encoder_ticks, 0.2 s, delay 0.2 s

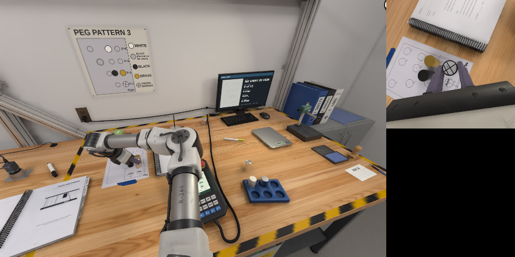R joints 23 101 -103 86 -108 94 118, 857 75 968, 31 -47 -83, -83 -56 0, 30. Torso joints 677. Base. Head -18 32. Camera 255 -28 1491, 81 -26 -53, -31 -95 0
2313,3202,873,3022,822,3115,3389,30,677,0,0,2048,1844,2412

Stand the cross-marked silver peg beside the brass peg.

2308,3172,847,3024,796,3094,3411,0,677,0,0,2048,1844,2412
